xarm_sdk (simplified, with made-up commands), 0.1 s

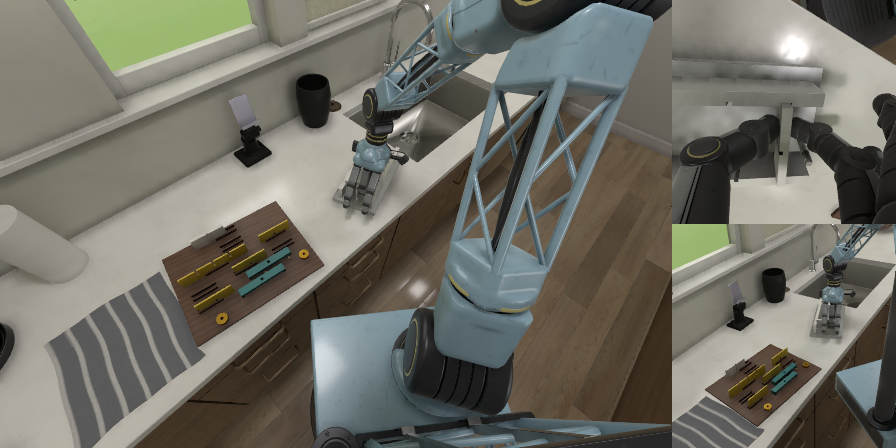R 602 30 989, -11 7 -99, -85 51 13, 3, tips 0 -14 175, 30 95 176, 0 12 177, -30 99 175. Camera 11 196 1677, 55 -6 -83, -11 -99 0
arm.set_servo_cartesian([601.8, 30.2, 988.5, 172.7, 0.5, -120.7])
arm.set_gripper_position(16)
arm.move_thumb(0.0, -14.1, 174.8)
arm.move_index(30.3, 94.8, 176.5)
arm.move_middle(0.0, 12.2, 176.6)
arm.move_ring(-30.3, 98.9, 174.9)

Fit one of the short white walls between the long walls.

arm.set_servo_cartesian([601.9, 30.3, 983.4, 172.7, 0.5, -120.7])
arm.set_gripper_position(0)
arm.move_thumb(0.0, 12.4, 161.1)
arm.move_index(30.3, 94.8, 176.6)
arm.move_middle(0.0, -26.0, 153.0)
arm.move_ring(-30.3, 99.5, 174.9)
